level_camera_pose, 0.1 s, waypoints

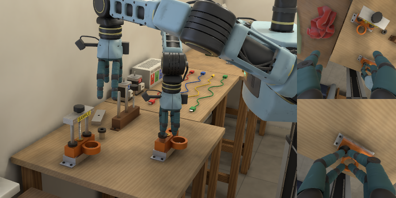R 84 534 1124, -1 100 0, -8 0 100, 5, tips 19 -11 131, 19 10 131, -19 11 131, -19 -11 131. L -91 346 993, 0 100 0, 3 0 100, 112, tips 19 66 131, 19 -66 131, -19 -66 131, -19 66 131. Base. Camera 1477, 1 36 93, 100 -4 0
R521633531499600500492500600005t500500500i500500500m500500500r500500500 L477587498500600500503500600112t500500500i500500500m500500500r500500500 B500500500

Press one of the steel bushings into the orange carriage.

R521633531501600501492500600010t501487505i500492497m500501500 B501500500
